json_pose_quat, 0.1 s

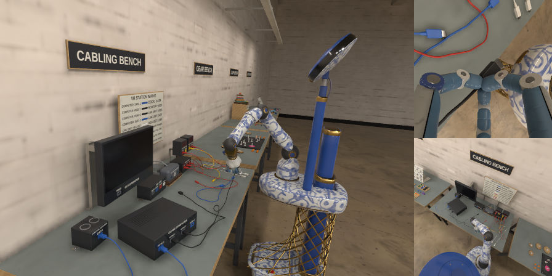R 364 203 120, -9 -54 -84, -93 -26 27, 0, tips 0 -9 133, 5 3 130, -7 6 134. Base. Camera 98 1671 702, 30 -92 -24, -95 -32 6
{"arm": {"position": [0.364, 0.203, 0.120], "rotation": [0.258, 0.784, -0.551, 0.121], "gripper": 0.000, "thumb": [0.000, -0.009, 0.133], "index": [0.005, 0.003, 0.130], "middle": [-0.007, 0.006, 0.134]}, "base": [0.000, 0.000, 0.000]}

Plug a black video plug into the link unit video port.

{"arm": {"position": [0.365, 0.201, 0.120], "gripper": 0.006, "thumb": [0.000, 0.007, 0.120], "index": [-0.011, -0.006, 0.115], "middle": [0.013, -0.007, 0.114]}}
